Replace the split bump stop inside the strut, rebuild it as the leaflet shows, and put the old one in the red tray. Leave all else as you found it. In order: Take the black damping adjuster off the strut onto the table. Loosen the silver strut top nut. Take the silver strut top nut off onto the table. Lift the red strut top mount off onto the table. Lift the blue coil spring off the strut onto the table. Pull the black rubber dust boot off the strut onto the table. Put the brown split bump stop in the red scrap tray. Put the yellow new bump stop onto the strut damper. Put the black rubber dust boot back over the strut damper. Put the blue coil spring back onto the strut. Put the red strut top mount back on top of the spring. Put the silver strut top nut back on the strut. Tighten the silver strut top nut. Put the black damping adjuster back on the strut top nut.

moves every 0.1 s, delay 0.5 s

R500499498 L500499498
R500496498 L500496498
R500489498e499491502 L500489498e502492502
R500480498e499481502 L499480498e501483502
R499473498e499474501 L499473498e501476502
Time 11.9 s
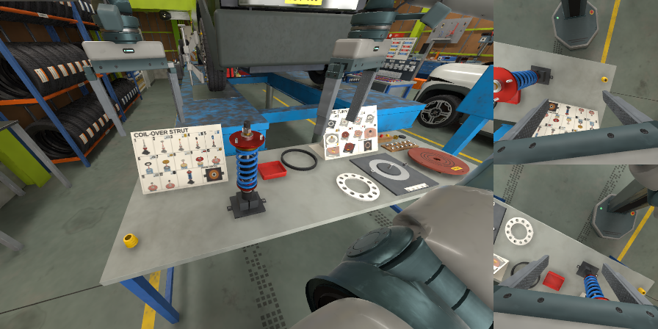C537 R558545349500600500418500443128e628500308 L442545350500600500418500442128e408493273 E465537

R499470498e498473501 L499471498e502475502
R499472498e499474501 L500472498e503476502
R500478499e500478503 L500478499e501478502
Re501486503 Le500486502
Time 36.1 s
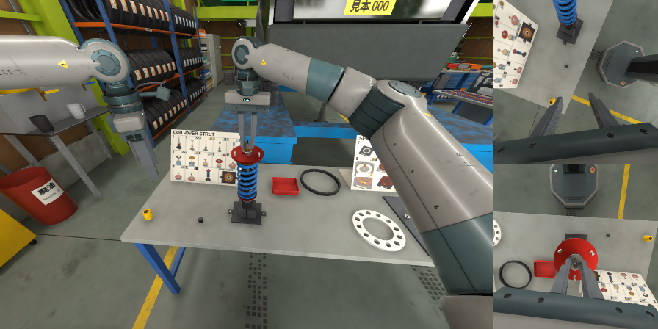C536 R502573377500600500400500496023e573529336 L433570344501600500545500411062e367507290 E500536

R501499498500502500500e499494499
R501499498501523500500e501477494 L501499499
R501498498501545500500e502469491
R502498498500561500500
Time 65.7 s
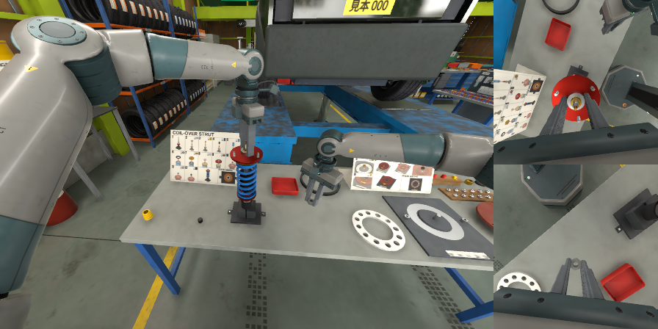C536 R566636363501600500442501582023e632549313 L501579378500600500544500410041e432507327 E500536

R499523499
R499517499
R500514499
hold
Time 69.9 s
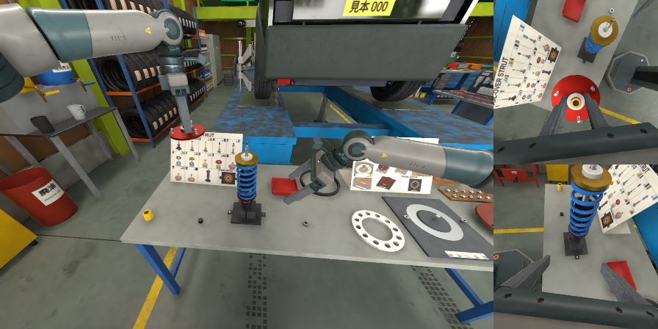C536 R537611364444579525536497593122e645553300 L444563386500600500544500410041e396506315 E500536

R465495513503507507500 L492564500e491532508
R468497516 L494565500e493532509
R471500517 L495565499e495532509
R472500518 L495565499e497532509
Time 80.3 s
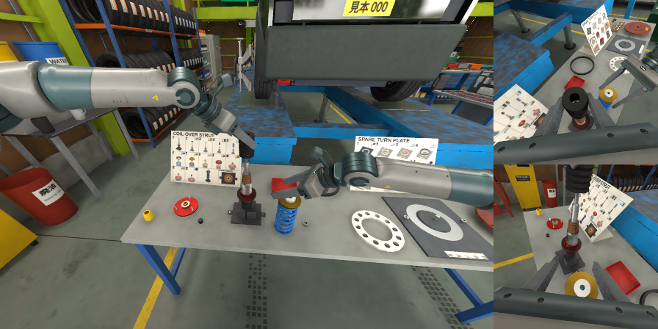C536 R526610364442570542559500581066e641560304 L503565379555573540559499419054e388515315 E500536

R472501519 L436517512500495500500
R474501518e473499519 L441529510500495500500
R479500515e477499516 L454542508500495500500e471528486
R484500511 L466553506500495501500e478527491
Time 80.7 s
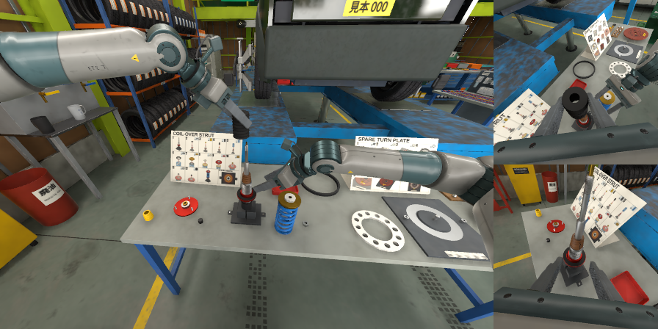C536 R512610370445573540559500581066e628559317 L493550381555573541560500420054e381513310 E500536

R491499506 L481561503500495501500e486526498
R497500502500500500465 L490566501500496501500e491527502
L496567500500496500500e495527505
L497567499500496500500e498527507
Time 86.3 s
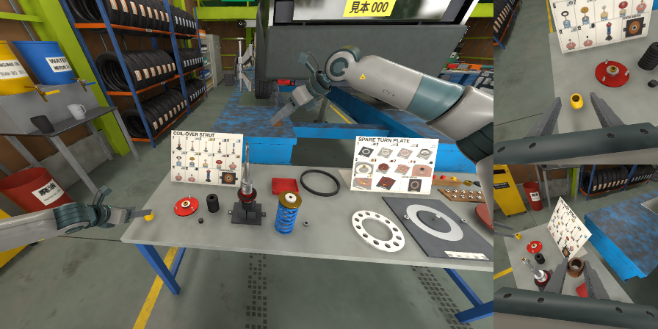C536 R532562407452574547570500571036e624537318 L385650368513573567598500481070e337563257 E500536

R515562510501507500500e504527500
R510564506501507500500
R507564504501507500500
R506565502500506500500
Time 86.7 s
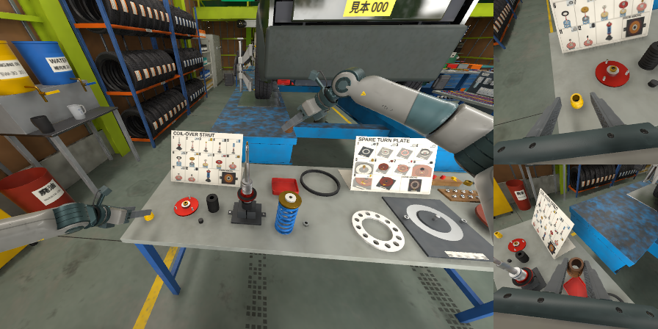C536 R546577418456573552577500564036e627545317 L385650368513573567598500481070e337563256 E500536

R507565502500506500500
R506565502500506500500
R506565502500507500500e494531502
R506565503500507500500e492531502
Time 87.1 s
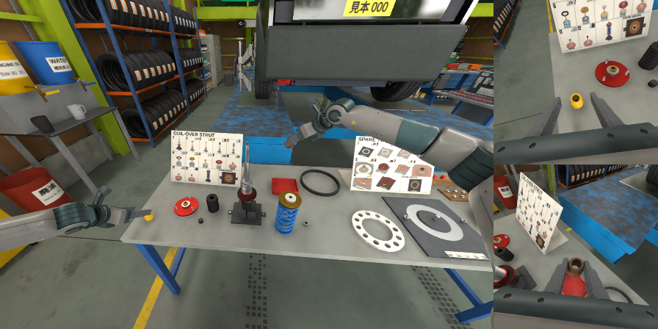C536 R550600421461573556582500557036e629555316 L385650368513573567598500481070e337563256 E500536

R506563503501507500500e490531503
R506560502501506500500
R505547501501505500500
R503532500
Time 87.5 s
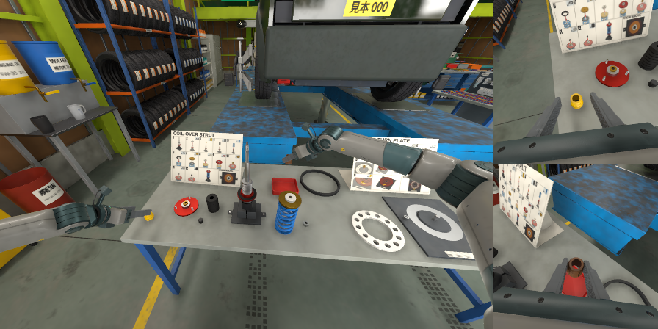C536 R552624422466574558586500551036e628567317 L385650368513573567598500481070e337563256 E500536

R502516500500502500500
hold
hold
R501499499
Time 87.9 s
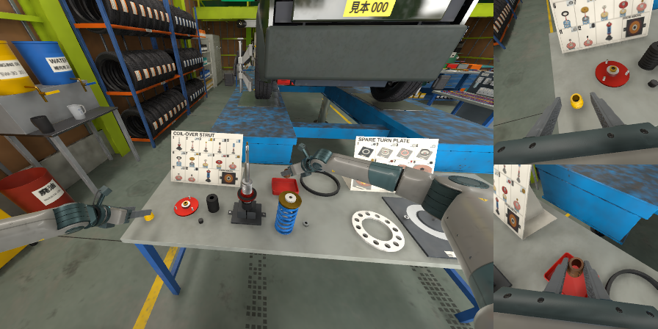C536 R554645424470573561590500544036e626577317 L385650368513573567598500481070e337563256 E500536

hold
hold
hold
hold
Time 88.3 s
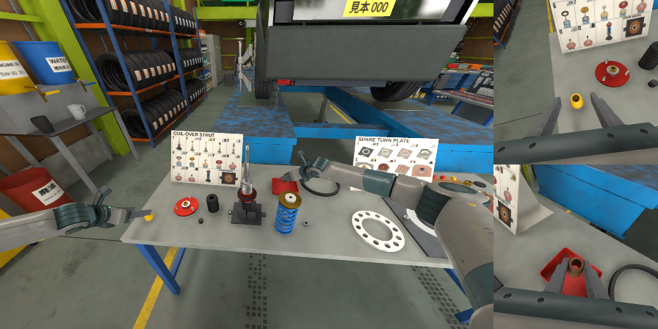C536 R554650424471573562590500543036e625580317 L385650368513573567598500481070e337563256 E500536

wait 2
R500505499 L502504501e501506505
R500512499 L502510504
R500520499 L502518507
R500523500 L502521510
R500524499 L503524510
R500521499 L503523509
R500517499 L502519507
R501514499 L502514506
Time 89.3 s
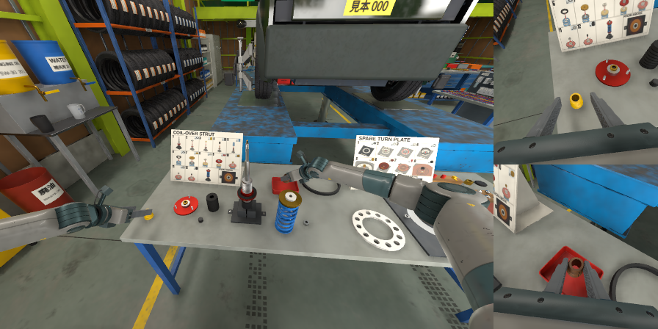C536 R554652424471573562590500543036e624581317 L385652369513573567598500481070e338564259 E500536

L501508503
R501503498
hold
hold
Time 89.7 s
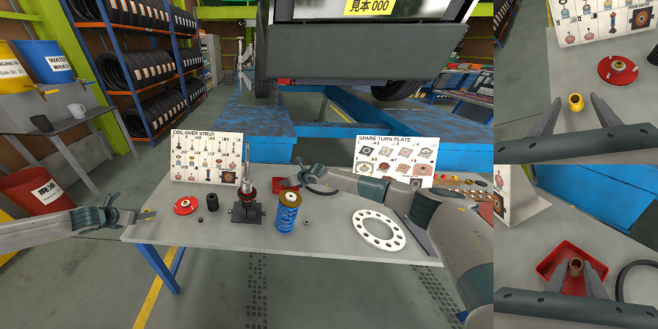C536 R554660424471573562590500543036e622586317 L386660373513573567598500481070e340567264 E500536

R501500499500500500530 L501499499500500500461
hold
R500499499
hold
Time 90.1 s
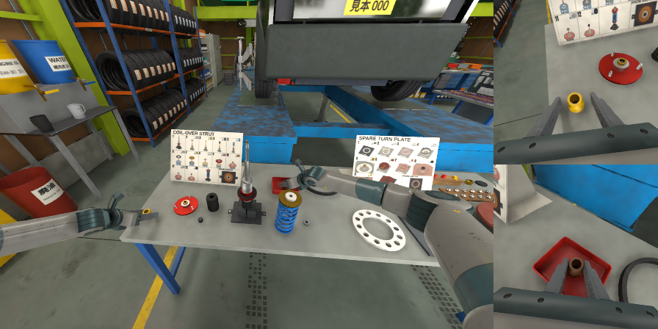C536 R554662424471573562590500543036e622587317 L386663374513573567598500481070e340569266 E500536

hold
L500498499500500500493
L500498500500500500504
hold
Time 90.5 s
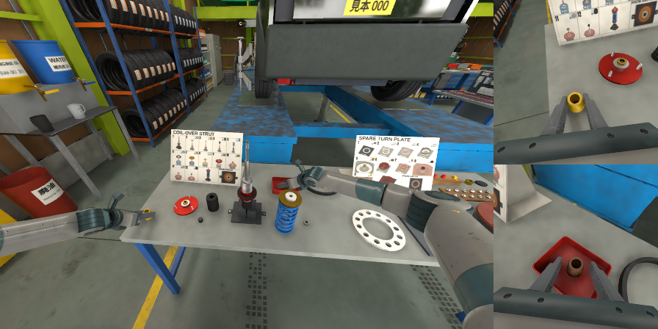C536 R554662424471573562590500543066e622587317 L386663374513573567598500481037e340569266 E500536

hold
L501499499
hold
hold
R501491498 L501490499
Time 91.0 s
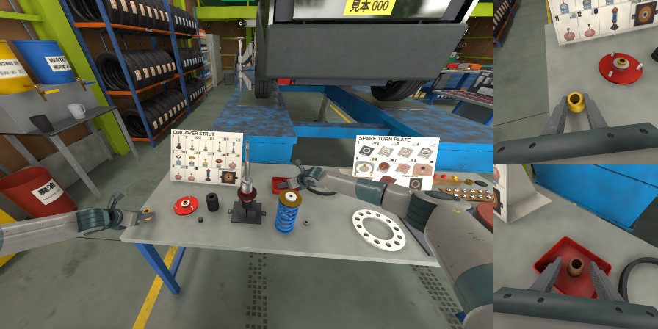C536 R554662424471573562590500543066e622587317 L386663374513573567598500481037e340569266 E500536

R502481496e505488500 L501480499
R504464493e511479498 L502464499500501500500
R505450490e515472497 L505451498500503500500
R504438491500498500500 L508440499500505500500
R502433493501497500540 L509435498500507500500
R501432495501495501540 L510433499500508500500
R499432497501494501540 L510433499500508500500
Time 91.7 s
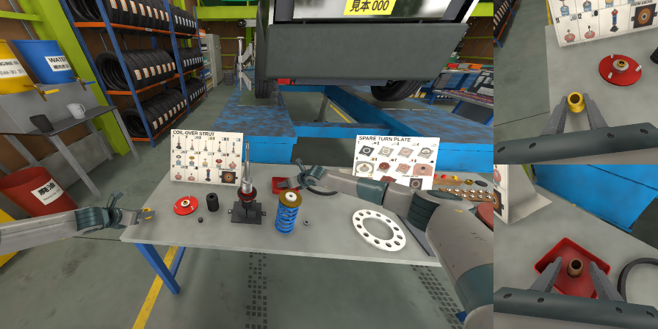C536 R554658423471573562591500543066e624584316 L386659374513573567598500481037e340566264 E500536

R500431497501494501526e508466498 L511432499500507500500e498484493
R499432495502494501500e508467496 L511432499500507500500
R500435485502493501500 L511432499500507500500
R501441473502492502500 L510433499500508500500
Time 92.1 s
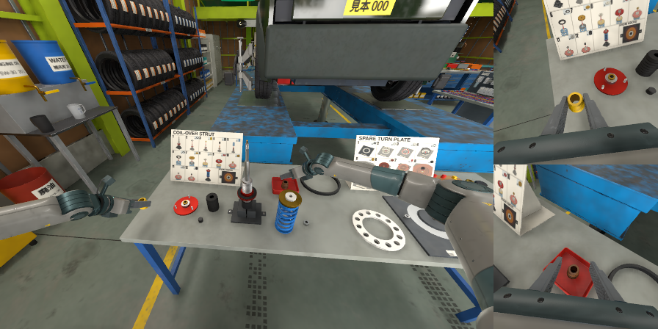C536 R555637421470573562590499544081e630573314 L388638374517573566597500475037e337560258 E500536

R502453457502492502500 L510433499500508500500
R504468445502492502500 L511432499500508500500
R505483436501493502500 L513432499500507500500
R506493433501493502500e533498459 L517434499500508500500
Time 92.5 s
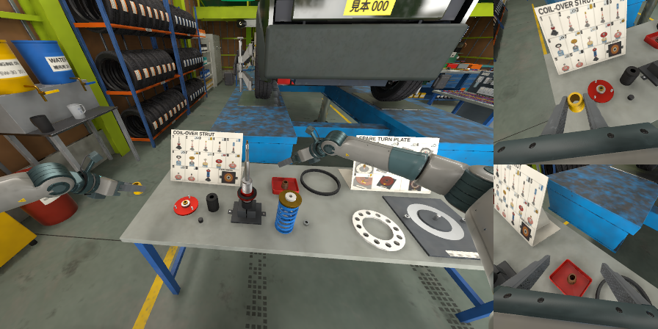C536 R555614420465571561586499551122e634562312 L391615374523573564594500467037e337555255 E500536

R505498431501494502500e532499457 L524437500500508500500
R505500431501494502500e529500455 L532441500500509500500e510477525
R505500431501493501500 L543448501500509500500e513473529
R505501431501493501500 L551456501500509500500
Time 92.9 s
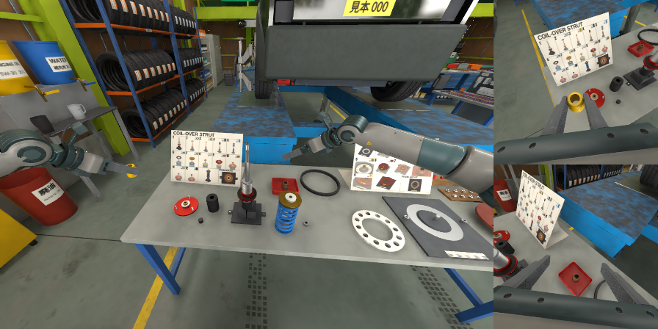C536 R556599405458569559581499559122e645558301 L395592374529573562591500458037e337551257 E500536

R505507432501493502500 L559468501500509500500
R504516434500493502500 L564477502501508500500
R503531444500492502500 L567486502501508500500
R502545456501492502500 L568491502501508500500e523480537
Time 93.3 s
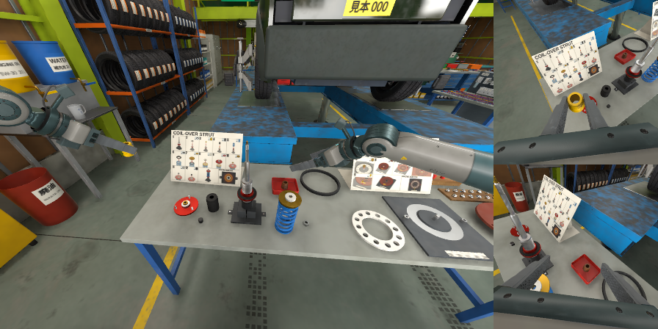C536 R557597381453567557577499564122e656557285 L403569375535573558586500449037e340542265 E500536

R501558472501492502500 L568495502500508500500e526480538
R500563484501492502500 L568496502500507499500e528482538
R499564493501493502500 L568496502500507499500e531482538
R499561496501494502500 L568496502500507499500
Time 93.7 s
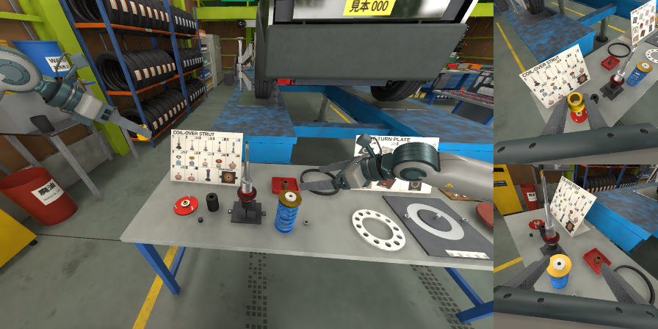C536 R559600358447565555571499570122e663559268 L424558376541573555580500440037e347534278 E500536

R499549497501496501500 L567496501500508500500
R500534497 L567496501501508500500
R499517498500499500500 L567496501501507500500e541485536
R499507498500499500500 L567496501501507499500e544486535
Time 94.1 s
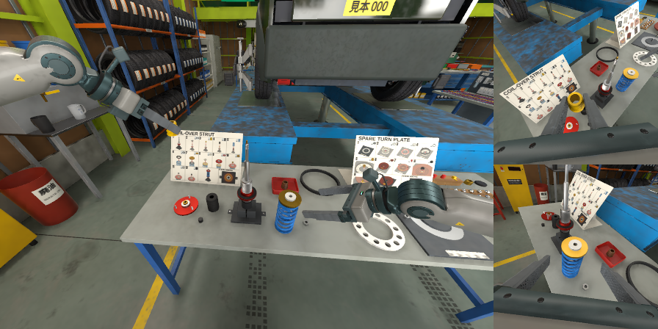C536 R559620349440563550564500577122e664565262 L448556377546573550574500433037e356527291 E500536

L566495501500507499500e546487533
Re499497504 L563498501500507499500e545491531
L551506501500506499500
L536514500
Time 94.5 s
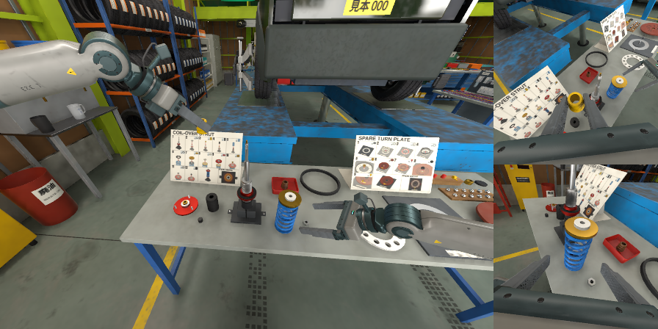C536 R559636348437561548561500580122e663570263 L472555378550574546568500426037e370521304 E500536

R499499499 L518519500501502499500
L507519499
L501513499
L500506499500500500500
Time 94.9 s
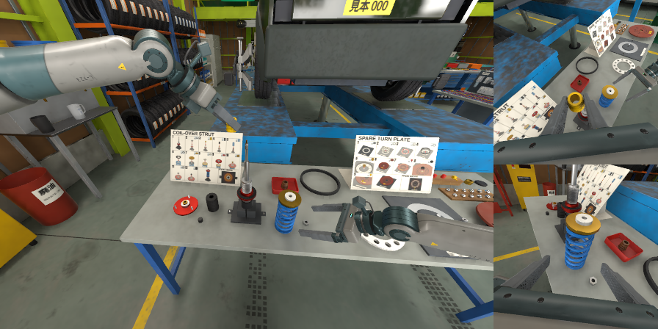C536 R559638348437561547560500580122e663569264 L496555379554574541561500421037e385517315 E500536

hold
hold
L498499498
hold
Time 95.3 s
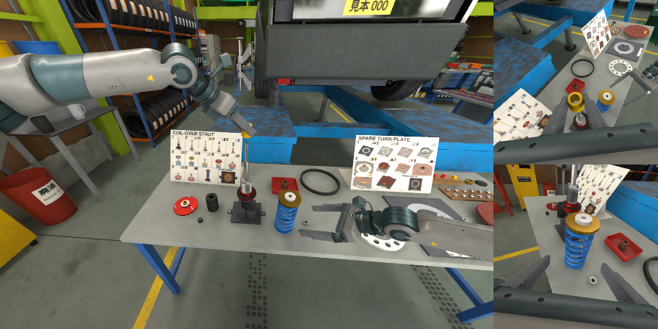C536 R559638348437561547560500580122e663569264 L503561379555573540559500419037e388520318 E500536

hold
R498499499
R497499500 L497499498
hold
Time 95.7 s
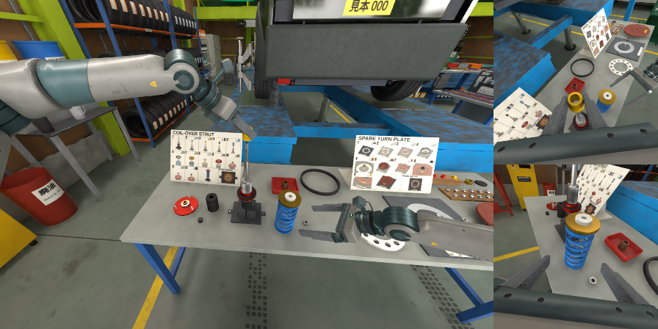C536 R559638348437561547560500580122e663569264 L503562379555573540559500419037e388520319 E500536

hold
L498499499
hold
hold
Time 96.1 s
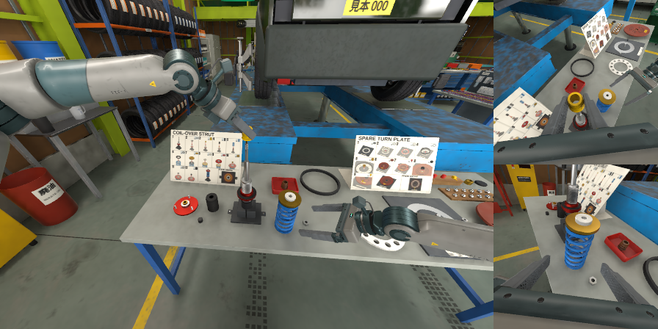C536 R559638348437561547560500580122e663569264 L503562379555573540559500419037e388520318 E500536

L499504499
L499510499
L498519499
L498527499
L498534499
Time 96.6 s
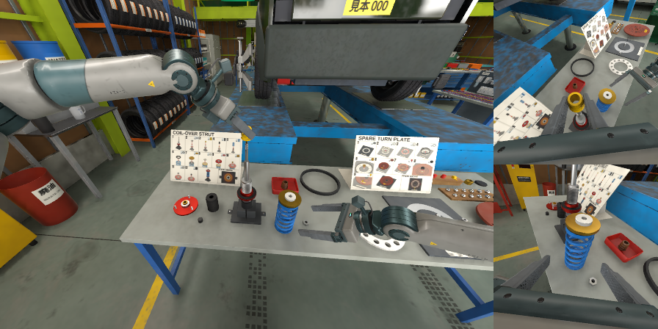C536 R558638348437561547560500580122e663569264 L502562379555573540559500419037e387520318 E500536

L499538499e498517505
L499536499
L499530498
L499524498
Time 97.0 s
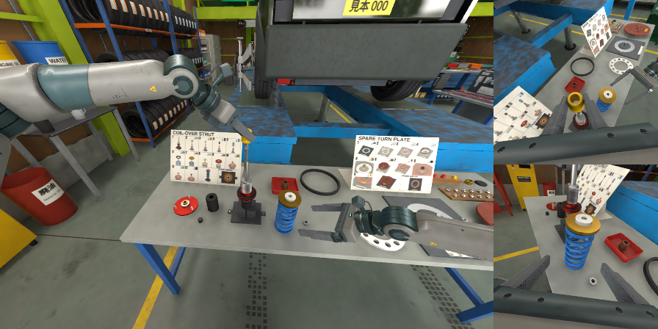C536 R558638348437561547560500580122e663569264 L502567379555573540559500419037e387523319 E500536

L499520499
L499522499
L499525499
L499529498
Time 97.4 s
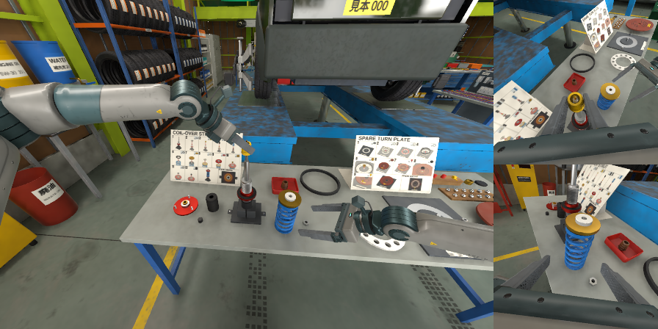C536 R558638348437561547560500580122e663569264 L502580379555573540559500419037e386529321 E500536

L499531499e502517505
L499532499e500517504
L499531499
L499528498
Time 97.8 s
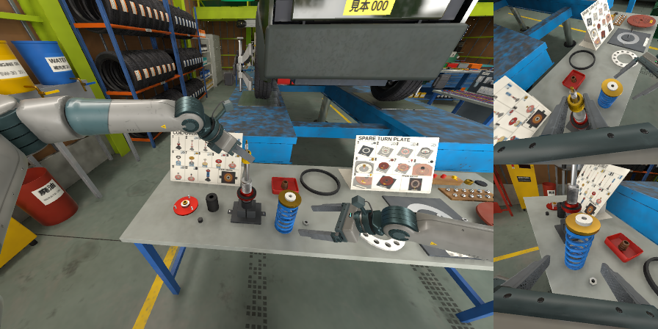C536 R558638348437561547560500580122e663569264 L502588379555573540559500419037e386534322 E500536

L499523499
L499517499
L499512499
L499507499
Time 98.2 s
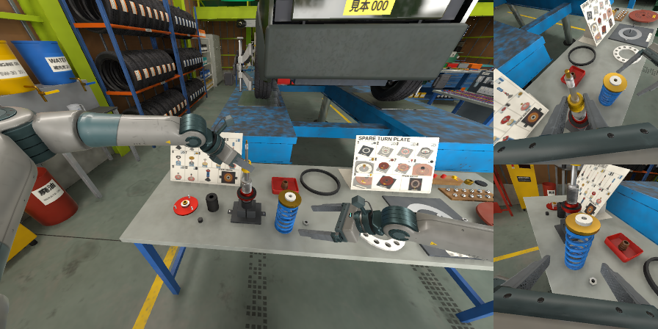C536 R558638348437561547560500580122e663569264 L502600379555573540559500419037e386540323 E500536

L499503499500500500533
hold
hold
hold
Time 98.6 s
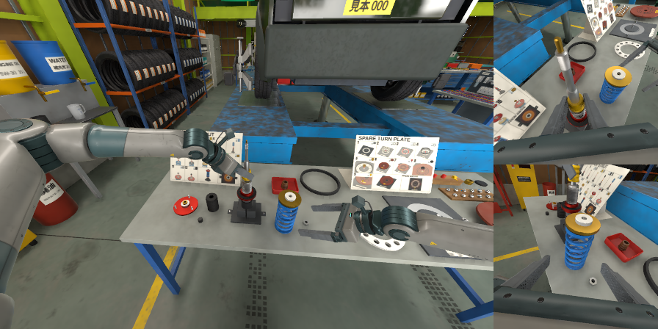C536 R558638348437561547560500580122e663569264 L502608379555573540559500419037e386545324 E500536

hold
hold
hold
hold
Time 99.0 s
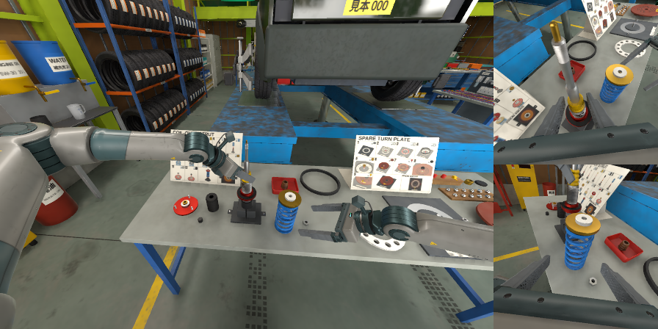C536 R558638348437561547560500580122e663569264 L502609379555573540559500419070e386545324 E500536

L500499499
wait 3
L494496495
L488492490
L476485482e477490484
L466481477e467489476
L454487480500498500500e461492470
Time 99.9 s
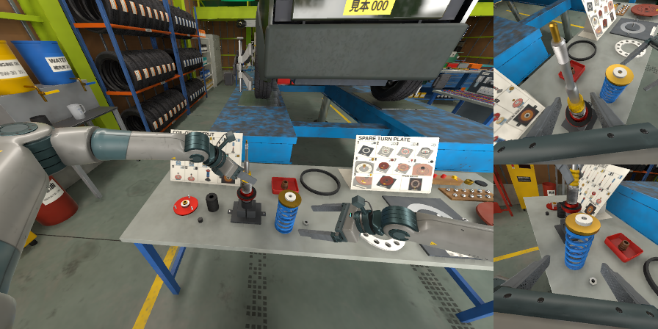C536 R558638348437561547560500580122e663569264 L503609379555573540559500419070e386545324 E500536

L447498488500496500520e461500468
L445513501500494500500
R499499499 L448525512500492500500
L451534517500492500500
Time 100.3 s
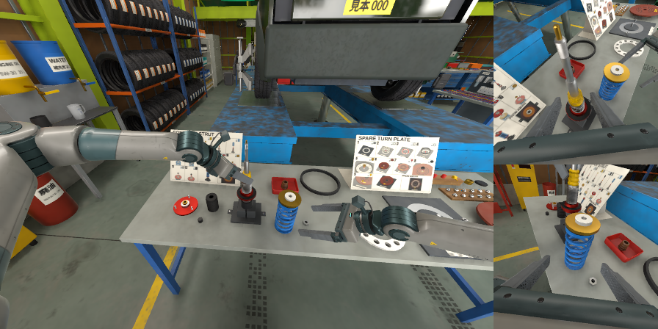C536 R558638348437561547560500580122e663569264 L496605375555573540559500419070e379543319 E500536

L454539518500491500500e482523484
L458544516500491500500e486523487
L464548514500491500500
L472552511500491500500
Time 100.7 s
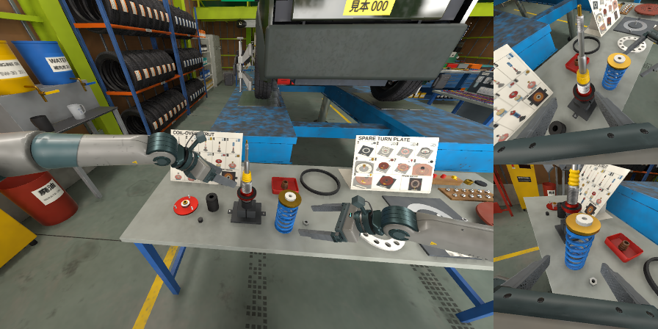C536 R559637348437561547560500580122e663569265 L478608374552573544564500423090e366545309 E500536

L478551508500492500500
L486541505501493500500
L491528502
L496514501
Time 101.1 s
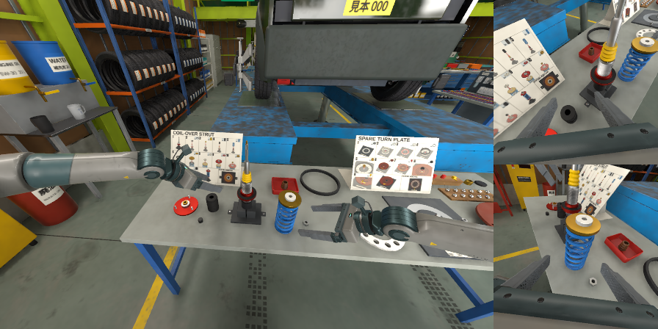C536 R559638348437561547560500580122e663569265 L463624380548573549572500431090e360554303 E500536

R500499499 L498505500500499500500e503502503
Le501498502
hold
hold
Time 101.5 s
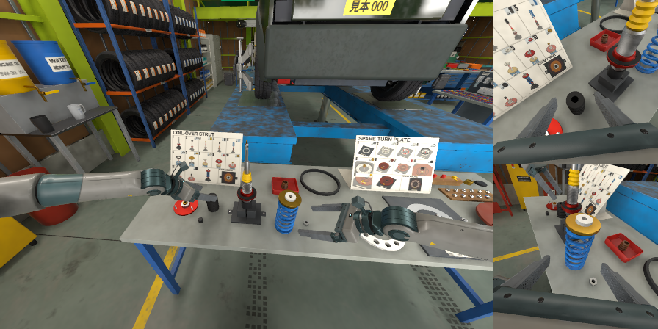C536 R559638348437561547560500580122e663569264 L457639382543573553578500437090e360565302 E500536

hold
hold
hold
L501499499
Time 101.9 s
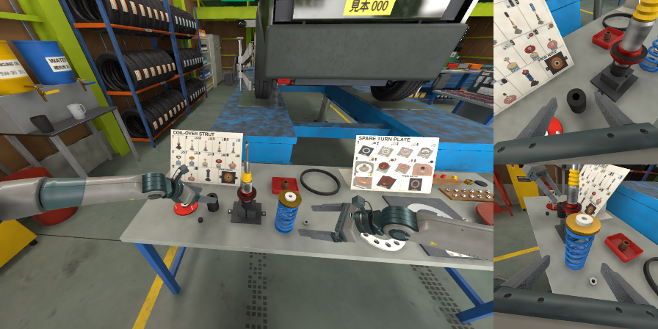C536 R559637348437561547560500580122e663569264 L456641383543573553578500438090e360565302 E500536

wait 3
L500503500
L501507502
L503514504
L505518506
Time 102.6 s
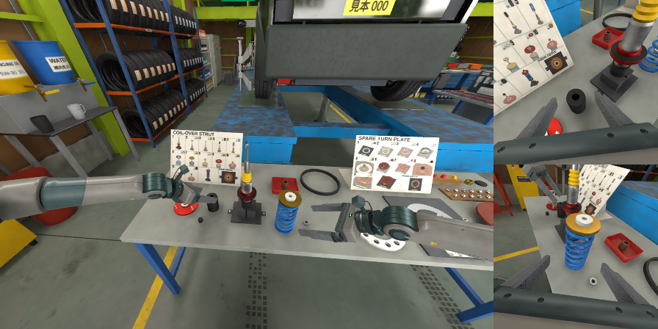C536 R559637348437561547560500580122e663569264 L456641383543573553578500438090e360565302 E500536

L506520507
L506519507e511511510
L505518506e510509509
L504517505
L504514504
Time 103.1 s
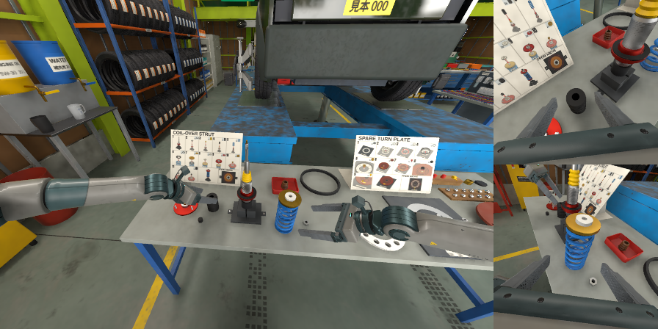C536 R559637348437561547560500580122e663569265 L457644384543573553578500438090e361568304 E500536

L503511503
L502506501
hold
hold
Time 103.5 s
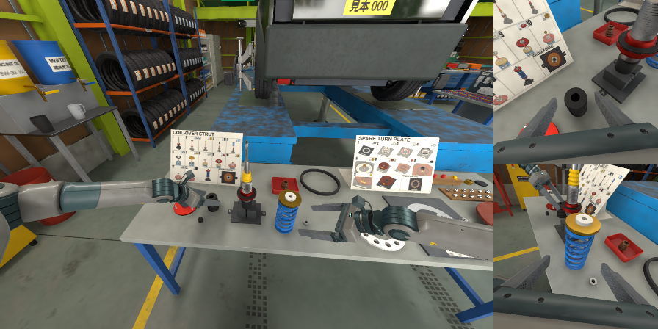C536 R559637348437561547560500580122e663569264 L459651386543573553578500437090e365572306 E500536

hold
L500499499500500500460
L500499500500500500460
L500499500500500500460
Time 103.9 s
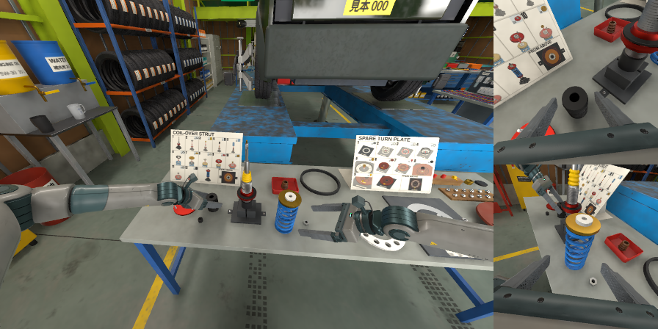C536 R559637348437561547560500580122e663569264 L460655388543573553578500438090e366574307 E500536

L499499499500500500486
hold
hold
L500499499
hold
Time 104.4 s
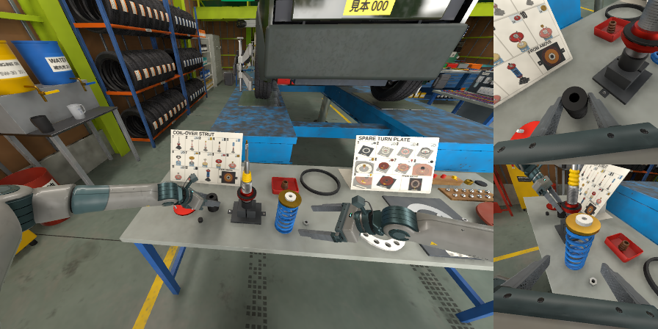C536 R559637348437561547560500580122e663569264 L460655388543573553578500438053e366574308 E500536

hold
L500491499
L500480499
L500462499501501500500e496477500
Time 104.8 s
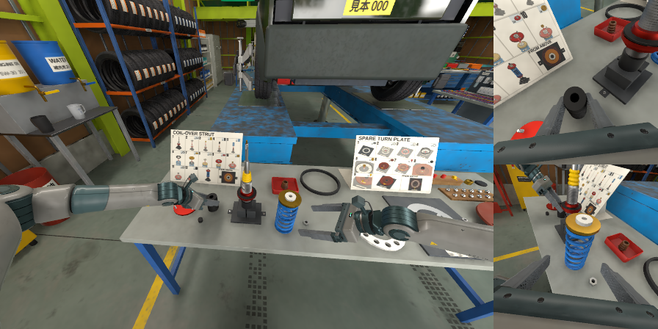C536 R559637348437561547560500580122e663569264 L460655388543573553578500438048e366574307 E500536

L501448498e495466500
L502437498500503500500e494458499
Re500503500 L503433498500504500500e496455499
L503431498499504500500e498456498
L504430497500504500500e499458497
L504430497500504500500e500460496
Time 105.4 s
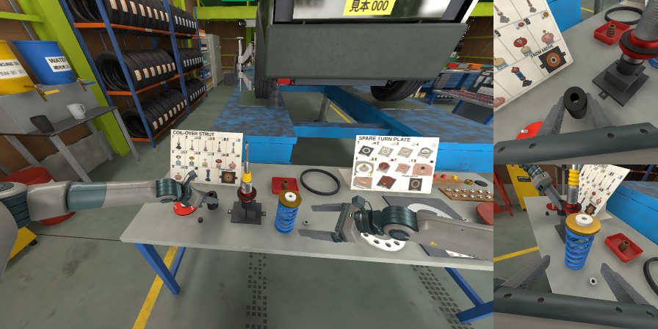C536 R559637348437561547560500580122e663569264 L461647388543573553578500437048e364567307 E500536

L503430497500504500500e499462494
L503430497500504500500e502464495
L503430498500504500500
L504430498500504500500
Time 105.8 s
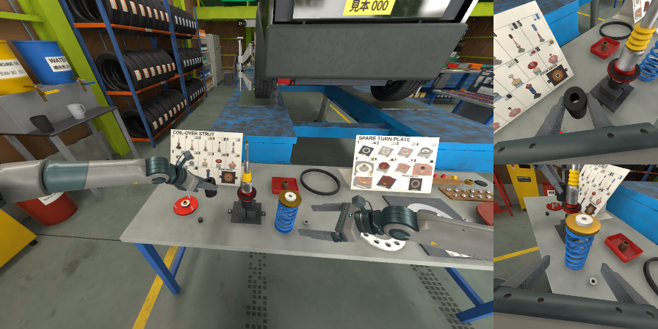C536 R559638348437561547560500580122e663570264 L461623388545573552575500434048e363552306 E500536

L504429498500504500500
L504430497500504500500e507471498
L506430497500504500500e510471500
L514433495500505500500e515470504
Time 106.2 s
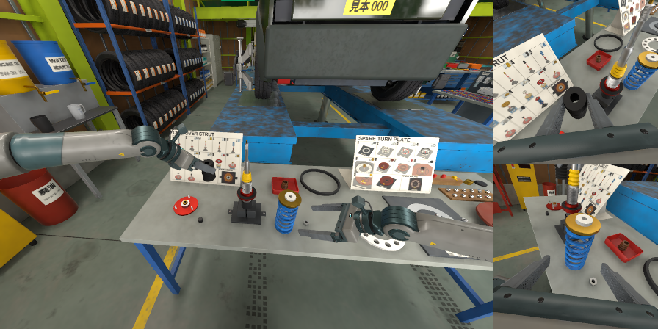C536 R559637348437561547560500580122e663570264 L463599387547573550572500431048e362539303 E500536

L524437493500505500500
L538448491500505500500
L551460489500505500500
L561473487500504500500
